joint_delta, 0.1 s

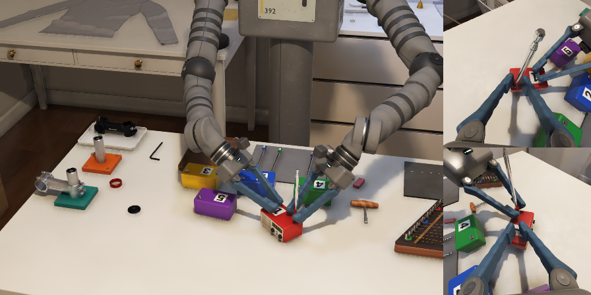R joints 50 -2 -30 47 -131 71 -83, 706 99 68, 23 79 -56, 96 -28 0, 9. L joints 59 35 -66 68 -105 53 -48, 728 160 69, 43 -56 -71, -79 -62 1, 18. Camera 1902 357 1002, -81 -26 -53, -29 96 -4

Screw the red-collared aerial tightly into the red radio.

R501494501477501491488501 L535489463493455536548500
